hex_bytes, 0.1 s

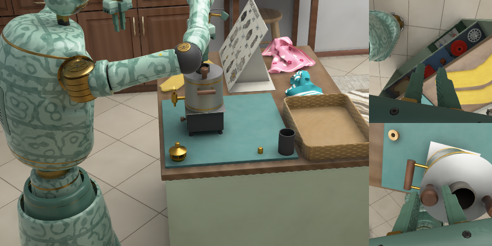R 27 752 1727, -1 100 2, 50 2 -86, 34. L -294 767 2073, -1 100 0, 74 1 68, 19. Base. Camera 1024, -2 51 86, 100 4 0

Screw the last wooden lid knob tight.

7FE8067FD80580852EB06800800800800800800D36800800800
